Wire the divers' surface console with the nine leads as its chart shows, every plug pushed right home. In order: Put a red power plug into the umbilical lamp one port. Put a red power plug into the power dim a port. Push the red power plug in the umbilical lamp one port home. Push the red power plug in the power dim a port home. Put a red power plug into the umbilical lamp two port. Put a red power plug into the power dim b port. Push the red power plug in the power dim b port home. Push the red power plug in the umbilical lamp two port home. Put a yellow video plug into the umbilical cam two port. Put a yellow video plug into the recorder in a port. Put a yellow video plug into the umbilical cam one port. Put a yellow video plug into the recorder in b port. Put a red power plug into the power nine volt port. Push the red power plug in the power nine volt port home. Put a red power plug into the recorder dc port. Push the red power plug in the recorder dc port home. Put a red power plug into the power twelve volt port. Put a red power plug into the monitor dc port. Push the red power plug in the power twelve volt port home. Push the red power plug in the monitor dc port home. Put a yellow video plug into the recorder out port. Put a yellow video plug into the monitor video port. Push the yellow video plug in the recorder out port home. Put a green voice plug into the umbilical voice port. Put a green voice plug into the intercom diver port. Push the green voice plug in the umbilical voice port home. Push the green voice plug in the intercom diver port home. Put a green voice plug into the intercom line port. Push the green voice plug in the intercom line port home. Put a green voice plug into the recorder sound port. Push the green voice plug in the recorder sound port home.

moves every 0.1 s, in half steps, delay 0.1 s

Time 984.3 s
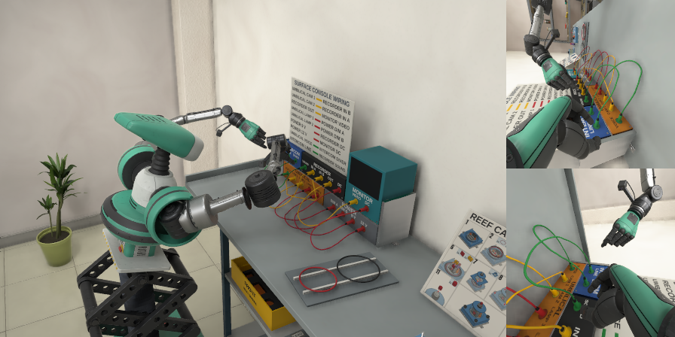C526 R537691669563570534453499588013t515527624i515567625m507543574r490541565l478539559e507663550 L511695719568568526464500593013t515473624i515433626m506456574r490459566l479461560e390674720

R517488414
R521488413499500498500
R521488413
R521486413e486514427
R523488412e483514432
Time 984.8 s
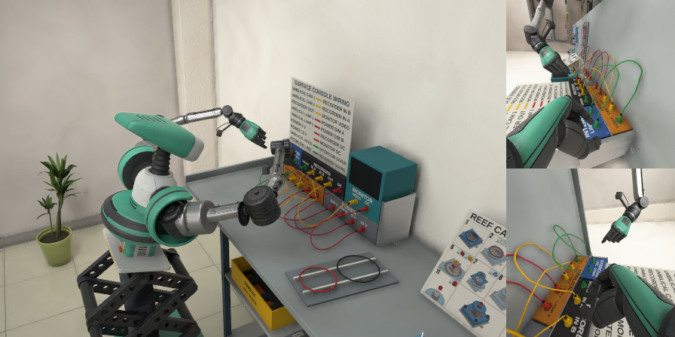C526 R542688646564569534453500588013t515527624i515567625m507543574r490541566l479539559e506667529 L511695719568568526464500593013t515473624i515433626m506456574r490459566l479461560e390674720

R523486412500500500500e482520435
R520488415e478520438
R517490429
R514492446500500500500
R508494471
